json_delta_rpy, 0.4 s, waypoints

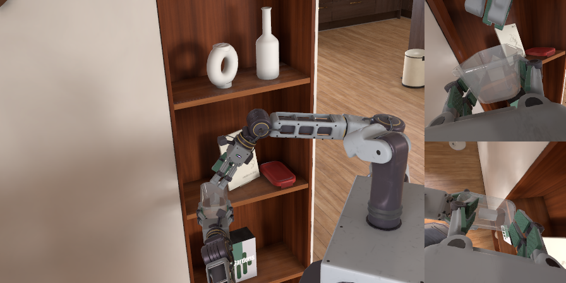R 585 -386 201, 56 22 -80, 36 -93 0, 75. L 584 -335 102, 45 -89 0, -89 -45 1, 78. Camera -49 866 1024, 41 -80 -44, -90 -43 -7

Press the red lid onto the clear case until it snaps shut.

{"right": {"position": {"x": -36.1, "y": -75.4, "z": -2.6}, "rotation": {"roll": 0.2, "pitch": -0.4, "yaw": -17.4}, "grip": 0.77}, "left": {"position": {"x": -0.5, "y": -0.5, "z": 0.4}, "rotation": {"roll": -0.1, "pitch": -0.1, "yaw": 0.1}, "grip": 0.60}}
